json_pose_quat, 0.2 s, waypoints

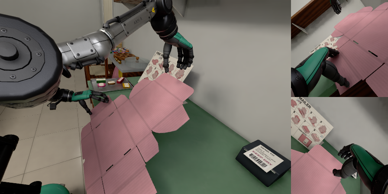R 710 -23 317, 13 2 -99, 98 16 13, 52, tips 15 13 124, 21 80 125, 4 80 125, -12 81 122, -28 83 109. L 451 221 32, 65 -15 -75, -72 21 -66, 96, tips 15 14 122, 21 -106 124, 4 -108 125, -13 -107 122, -28 -104 102. Base. Camera 375 -423 457, 43 76 -49, 89 -44 9
{"right": {"position": [0.710, -0.023, 0.317], "rotation": [0.043, 0.645, 0.762, 0.051], "gripper": 0.052, "thumb": [0.015, 0.013, 0.124], "index": [0.021, 0.080, 0.125], "middle": [0.004, 0.080, 0.125], "ring": [-0.012, 0.081, 0.122], "little": [-0.028, 0.083, 0.109]}, "left": {"position": [0.451, 0.221, 0.032], "rotation": [0.226, -0.565, 0.745, -0.273], "gripper": 0.096, "thumb": [0.015, 0.014, 0.122], "index": [0.021, -0.106, 0.124], "middle": [0.004, -0.108, 0.125], "ring": [-0.013, -0.107, 0.122], "little": [-0.028, -0.104, 0.102]}, "base": [0.000, 0.000, 0.000]}

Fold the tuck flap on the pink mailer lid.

{"right": {"position": [0.719, -0.014, 0.314], "rotation": [0.046, 0.646, 0.760, 0.053], "gripper": 0.051, "little": [-0.027, 0.082, 0.109]}, "left": {"position": [0.454, 0.222, 0.023], "rotation": [0.245, -0.560, 0.737, -0.288], "gripper": 0.091, "thumb": [0.016, 0.007, 0.125], "middle": [0.004, -0.106, 0.125]}}
